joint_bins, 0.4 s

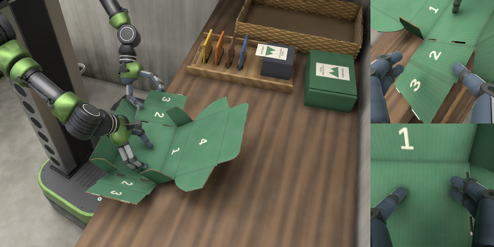R joints 3 -6 77 50 -67 31, 489 -142 845, 58 14 -81, 37 -92 11, 71, tips 0 -52 146, 12 36 146, -12 37 146. L joints -19 -28 84 62 -35 -14, 354 63 859, 87 -31 -39, -49 -64 -58, 78, tips 0 41 146, 12 -54 147, -12 -54 147. Torso joints 814. Base. Camera 933 -601 1687, -36 56 -74, 84 54 0

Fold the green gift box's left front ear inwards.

131 129 130 132 123 127 144 128 136 129 128 128 128 128 128 128 126 126 132 132 133 126 255 128 144 123 128 124 128 128 124 128 127 128 128 128
